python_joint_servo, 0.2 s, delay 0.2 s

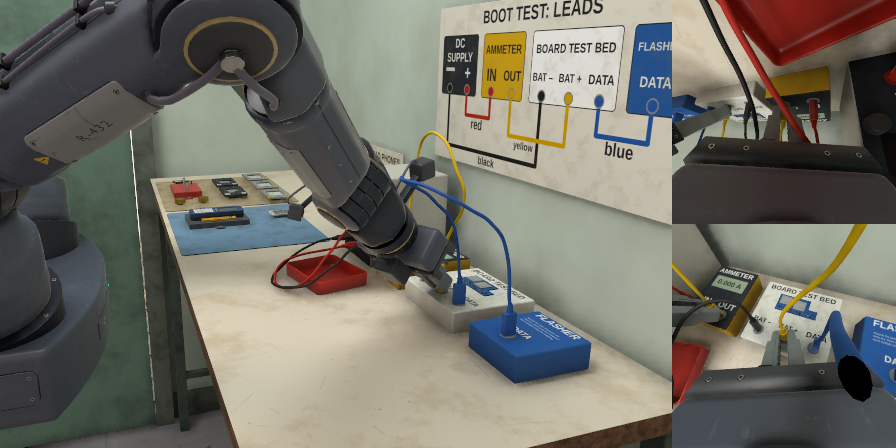R joints 31 52 39 106 -136 21 82, 602 -138 50, 68 31 -66, 42 -91 0, 9. L joints -35 55 -22 95 -55 -3 52, 601 -16 61, 59 -28 -76, 41 91 -1, 9. Torso joints 502. Base. Camera 215 -837 341, 31 91 -26, 95 -33 0
right.servo_j([0.544, 0.915, 0.673, 1.847, -2.372, 0.363, 1.435])
right.gripper.move(0.009)
left.servo_j([-0.611, 0.956, -0.386, 1.665, -0.965, -0.048, 0.915])
left.gripper.move(0.009)
torso.move(0.502)
base.move(0.000, 0.000, 0.000)

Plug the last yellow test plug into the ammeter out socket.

right.servo_j([0.518, 0.901, 0.642, 1.840, -2.325, 0.341, 1.417])
right.gripper.move(0.000)
left.servo_j([-0.571, 0.947, -0.326, 1.655, -0.984, -0.001, 0.902])
left.gripper.move(0.000)
torso.move(0.500)
